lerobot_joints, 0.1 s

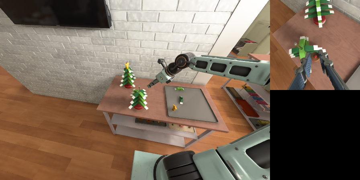R joints 71 51 96 119 135 -45 -15, 497 105 255, 30 45 -84, 84 -55 1, 23. Torso joints 308. Base. Camera 0 147 687, 70 11 -71, 15 -99 0
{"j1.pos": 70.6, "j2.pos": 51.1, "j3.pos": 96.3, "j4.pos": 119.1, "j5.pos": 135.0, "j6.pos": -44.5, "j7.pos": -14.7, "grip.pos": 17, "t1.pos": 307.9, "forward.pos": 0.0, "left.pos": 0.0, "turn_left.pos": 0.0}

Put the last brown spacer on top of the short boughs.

{"j1.pos": 68.4, "j2.pos": 44.1, "j3.pos": 98.1, "j4.pos": 121.0, "j5.pos": 136.4, "j6.pos": -40.3, "j7.pos": -4.2, "grip.pos": 0, "t1.pos": 307.8, "forward.pos": -0.1, "left.pos": 0.2, "turn_left.pos": 0.0}
